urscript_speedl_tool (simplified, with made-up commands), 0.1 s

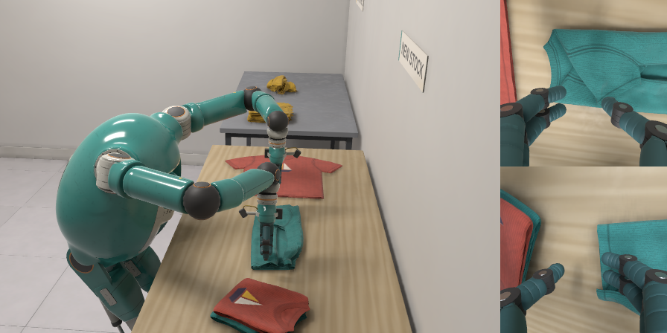R 53 877 1419, -1 95 -30, 5 30 95, 43, tips 0 -31 145, 12 28 147, -12 30 147. L 96 819 1779, 0 100 1, -3 1 -100, 40, tips 0 29 145, 12 -28 147, -12 -28 147. Base. Camera 945, 0 39 92, 100 -1 0

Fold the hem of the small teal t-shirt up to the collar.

right: speedl(in_tool([0.032, 0.011, -0.020, -0.40, 0.03, 0.07]), a=5)
right: rq_move(177)
right: set_thumb([0.000, -0.024, 0.010])
right: set_index([0.000, 0.026, 0.010])
right: set_middle([0.000, 0.014, 0.010])
left: speedl(in_tool([0.080, 0.104, 0.015, 0.01, -0.05, 0.06]), a=5)
left: rq_move(173)
left: set_thumb([0.000, 0.000, 0.000])
left: set_index([0.000, 0.000, 0.000])
left: set_middle([0.000, 0.000, 0.000])
set_base([0.000, 0.000, 0.00])
